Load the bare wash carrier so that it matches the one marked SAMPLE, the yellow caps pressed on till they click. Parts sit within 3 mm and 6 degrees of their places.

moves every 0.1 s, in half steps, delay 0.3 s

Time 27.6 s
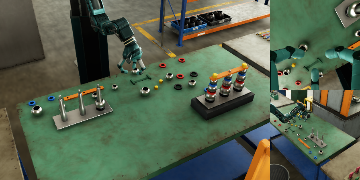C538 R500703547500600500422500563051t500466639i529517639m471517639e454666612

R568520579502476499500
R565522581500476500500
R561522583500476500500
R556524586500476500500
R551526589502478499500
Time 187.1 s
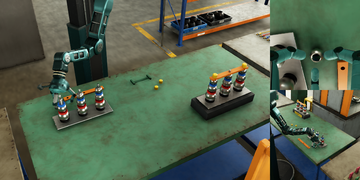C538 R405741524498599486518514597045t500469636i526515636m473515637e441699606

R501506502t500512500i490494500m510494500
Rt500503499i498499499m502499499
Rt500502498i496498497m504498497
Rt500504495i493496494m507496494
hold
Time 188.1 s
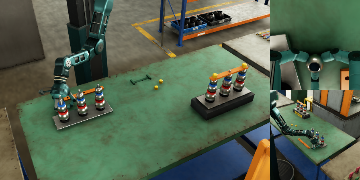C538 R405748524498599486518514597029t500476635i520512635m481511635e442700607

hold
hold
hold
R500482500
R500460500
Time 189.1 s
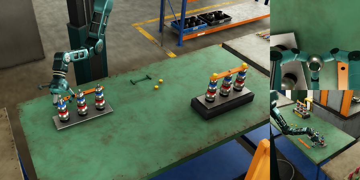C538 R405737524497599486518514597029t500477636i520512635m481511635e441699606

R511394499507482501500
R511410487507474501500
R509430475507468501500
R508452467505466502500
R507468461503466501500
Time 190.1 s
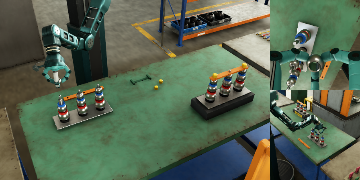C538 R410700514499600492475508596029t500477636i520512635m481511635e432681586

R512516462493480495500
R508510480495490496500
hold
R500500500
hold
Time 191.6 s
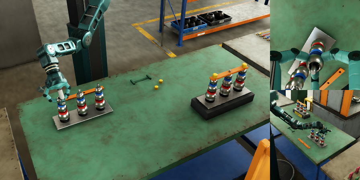C538 R414716501507599488452514586030t500476636i521512636m480512636e430674581

Rt500495500i505503500m495503500
Rt500495500m495503500
hold
hold
hold
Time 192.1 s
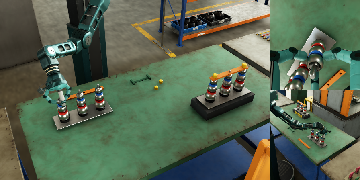C538 R413718501507599487452514586039t500472636i525514636m476514636e430675581

R501500502
R501502502
hold
R500500500
hold
hold
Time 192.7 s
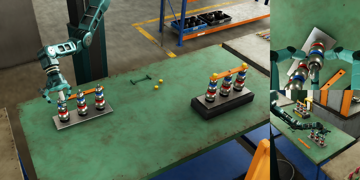C538 R414718501507599488452514586045t500469636i527515636m473515636e430675581

R500472500
R500442500t500499500i501501500m499501500
R501430502
R502436508
R505458527503500501500
R508488550504500503500
R516516573506500503500
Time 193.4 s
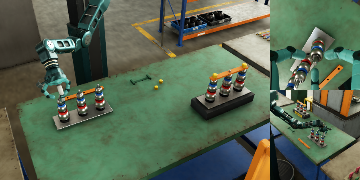C538 R414708501507599487452514586046t500468636i527516636m473516636e430673580

R521532588508500503500
R524542594508500503500
R524544594506500503500
R525546591506502503500
R527548590508502503500
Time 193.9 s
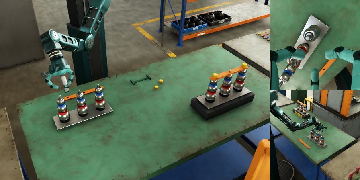C538 R416706516504599491452510587047t500468636i528516636m472516636e432683588

R528548589508502503500
R530550588507502501500
R530554584507502501500
R527560574
R520558551504500503500
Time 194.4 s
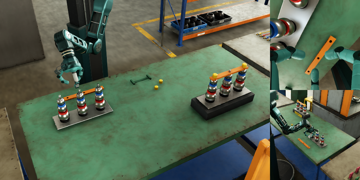C538 R423718541501600496453504588047t500468636i528516636m472516636e441699606

R511550526503500501500
R505528509
hold
hold
R500500500
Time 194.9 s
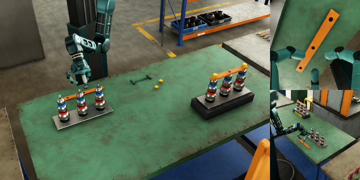C538 R429733557500600499453501588047t500468636i528516636m472516636e450707623

R500504500
R500522500
R500540500
R501550502
R500548500
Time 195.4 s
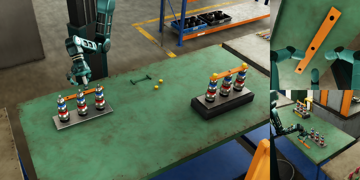C538 R429734558500600499453500588047t500468636i528516636m472516636e450707624

R500540500
R500528500t500502500i498499500m502499500
R500514500t500508500i493496500m507496500
R500504500t500511500i490494500m510494500
Rt500511500i490494500m510494500
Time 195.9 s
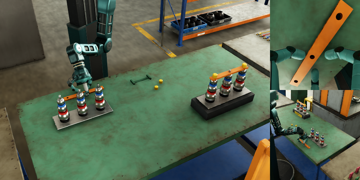C538 R429746558500600500453500588047t500468636i528516636m472516636e453708628

Rt500499499i500500499m500500499
Rt500501497i498499497m502499497
Rt500504495i497498495m503498495
R500502500t500504497i497498497m503498497
Rt500507498i495497498m505497498
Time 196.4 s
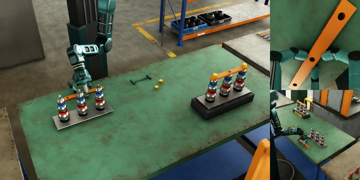C538 R429747558500600499453501588034t500474638i522512638m479512637e453708628

R500496500
R500482500t500506499m504497499
R499464498
R498438492i495497497m505497497
R497418486
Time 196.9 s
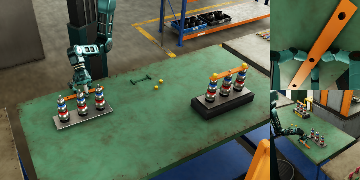C538 R429748558500600499453500588033t500473636i521512635m479512635e453708628

R497406472503502501500
R494402458
R495406442501500502500
R496414432501500502500
R501420425500502500500
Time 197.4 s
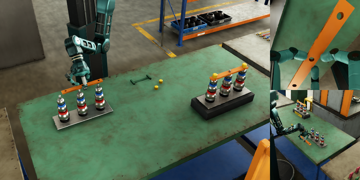C538 R428730555499600500454500589031t500473637i519511635m481511635e449706620

R507426418
R511432413
R516440410497500499500
R521460415496500497500
R522484425
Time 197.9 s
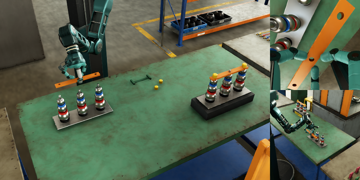C538 R428708536499600500455499589031t500473637i519511635m481511635e441693597

R516512449497498499500
R509530473
R503526492
hold
hold
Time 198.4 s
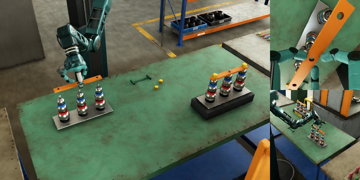C538 R433700515500600500454500589031t500473637i519511635m481511635e442681582

hold
R500500500
hold
R500500500503500501500
R500500500504500503500
R500500500502500504500
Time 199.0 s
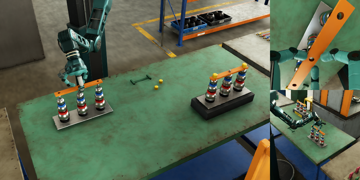C538 R434703514500600499454501589031t500473637i519511635m481511635e442682583

R500502500502500504500
R501502502504500503500
R501500502504500503500
R500500500
R500502500501500502500
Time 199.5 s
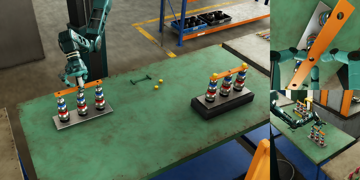C538 R433704514498600501454498589031t500473637i519511635m481511635e443682582

R500504500
R500508500501500502500
R498510501
R500510500
R501510502
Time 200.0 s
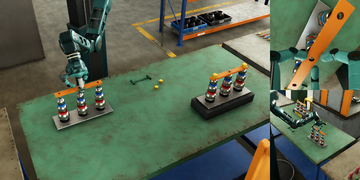C538 R433705514496600503454496589031t500473637i519511635m481511635e444681582

R501510502
R500510500
R500512500
R500512500
R500510500
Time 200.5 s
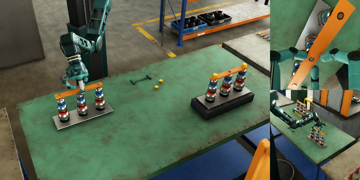C538 R433708514496600503454495589031t500473637i519511635m481511635e444682583

R500508500
R500506500
hold
hold
R500500500
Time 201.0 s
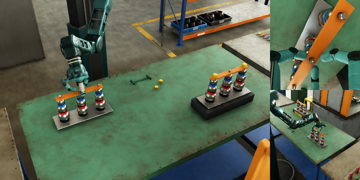C538 R433710514496600503454495589031t500473637i519511635m481511635e444683583

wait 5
Rt500504498i498499499m501499499
Rt500499500i499500500m501500500
Ri501501500m499501500
Rt500499500i502501500m498501500
Rt500498500i503502500m497502500
Rt500497500i503502500m497502500
R501500502t500496500i506503501m494503501
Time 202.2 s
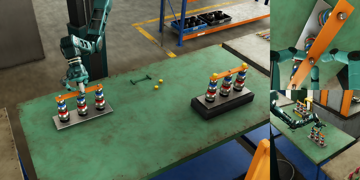C538 R433710514496600503454495589032t500471637i519511635m481511634e444683583

Rt500498499
Rt500500499i504502501m496502501
Rm498501501
hold
Rm499501501
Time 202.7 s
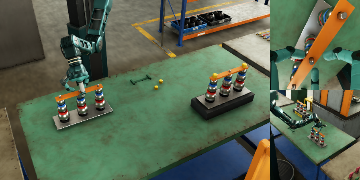C538 R433711514496600503454495589044t500467637i526515635m474515635e444684584

R500500500
R500486500t500504500i496498500m504498500
R500462500i496498501
R511448499500498500500
R530452500502494499500i499499499
R556466500502488499500t500504499i496498498m504498498
R584486501500482500500t500499500i499499500m501500500
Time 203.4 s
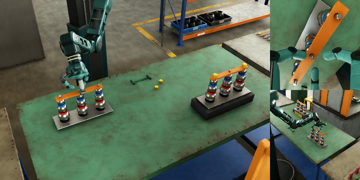C538 R434705514496600503454495589039t500471636i524514636m476514636e444682582

R599504505499478498500t500501499i497498499m503498499
R602516510499478498500t500500501i501501501m499501501
R600522515499478498500
R598526519499478498500
R596528524501478497500
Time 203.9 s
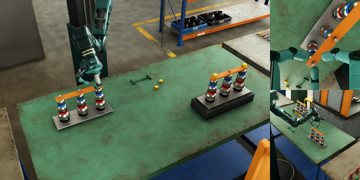C538 R453701515496600503441496581033t500473636i521512635m479512635e451681580

R596530529501476497500
R594530532499476498500
R591532536499478498500
R588532540501478497500
R585534546501478497500
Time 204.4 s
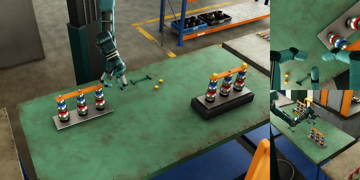C538 R480708522497600501425497566035t500474637i522513636m478513636e464688585

R582534550499478498500
R581534555499478498500
R578534559501476497500
R573536563501476497500
R569536568501478497500
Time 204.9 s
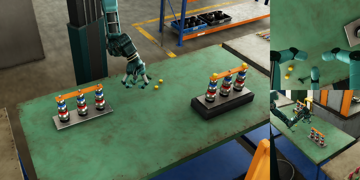C538 R503717534497600500413498550035t500474637i522513636m478513636e474694595

R566536571501478497500
R561534574501476497500
R556536577501476497500
R547534568501480497500
R532528553502486499500
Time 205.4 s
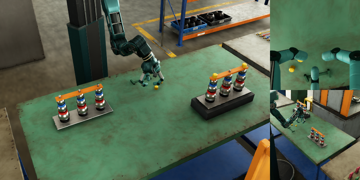C538 R522727552499600500404499529035t500474637i522513636m478513636e479701608

R519518533500490500500
R507508514
R502502504
hold
hold
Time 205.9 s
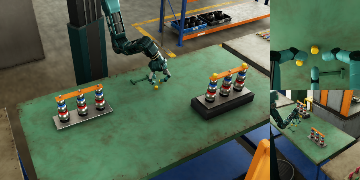C538 R531734567499600500401499515035t500474637i522513636m478513636e480704618

R499520498
R499538498
R498546501
R500542500
R500534500499500498500
R500524500t500503500i498499500m502499500
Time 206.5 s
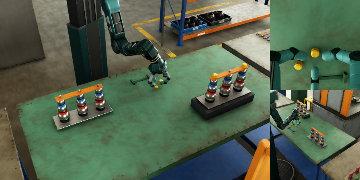C538 R531739567499600500401499515035t500474637i522513636m478513636e479705619

R500514500t500509500i493496500m507496500
R500506500t500512500i490494500m510494500
Rt500510500i491495500m510494500
Rt500500498i497498498m503498498
Rt500502496i493496494m506496494
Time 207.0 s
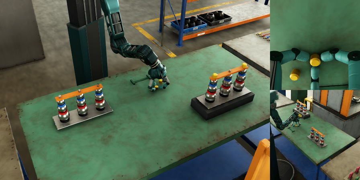C538 R531746567500600500401500515025t500479637i519511636m481511636e477706622

Rt500506493i489494490m511494490
Rt500507495
Ri490494493m510494493
R500498500t500506497
R500484500
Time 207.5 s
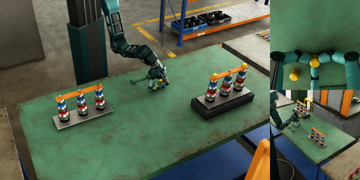C538 R531746567500600500401500515017t500483634i515508635m486508635e477706622

R499466498500502500500
R491448487500504500500
R482436473500508500500
R469432458502514499500
R455434444503518501500
